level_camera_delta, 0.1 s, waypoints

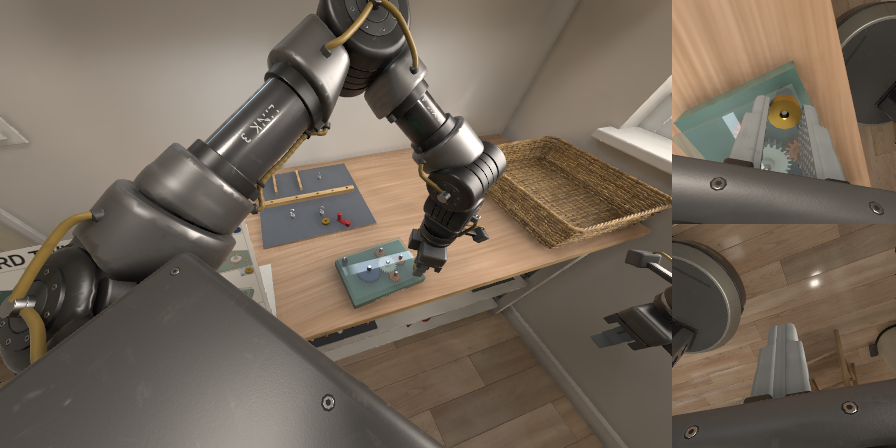R 472 430 106, 0 100 0, 99 0 17, 0. L 205 485 285, 0 100 0, -30 0 -96, 24. Base. Head 33 49. Camera 1391, 0 75 66, 100 0 0

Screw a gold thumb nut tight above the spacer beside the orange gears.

R502501500 L502501499500531500488 B500500499
